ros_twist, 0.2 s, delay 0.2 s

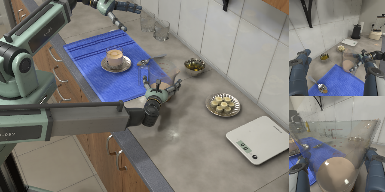R 546 459 979, -2 99 -11, 100 2 0, 126, tips 0 -76 145, 12 74 146, -12 74 147. L 382 558 1196, 95 -9 -29, -12 -99 -8, 126, tips 0 75 145, 12 -74 147, -12 -74 147. Camera 732 -617 1864, -18 73 -67, 97 25 2

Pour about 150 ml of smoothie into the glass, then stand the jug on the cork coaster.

right_twist: {linear: {x: 0.005, y: -0.133, z: 0.026}, angular: {x: 0.00, y: 0.00, z: 0.00}}
right_gripper: {position: 0.126}
right_thumb: {thumb_x: 0.000, thumb_y: 0.000, thumb_z: 0.000}
right_index: {index_x: 0.000, index_y: 0.000, index_z: 0.000}
right_middle: {middle_x: 0.000, middle_y: 0.000, middle_z: 0.000}
left_twist: {linear: {x: 0.000, y: 0.000, z: 0.000}, angular: {x: 0.00, y: 0.00, z: 0.00}}
left_gripper: {position: 0.126}
left_thumb: {thumb_x: 0.000, thumb_y: 0.000, thumb_z: 0.000}
left_index: {index_x: 0.000, index_y: 0.000, index_z: 0.000}
left_middle: {middle_x: 0.000, middle_y: 0.000, middle_z: 0.000}
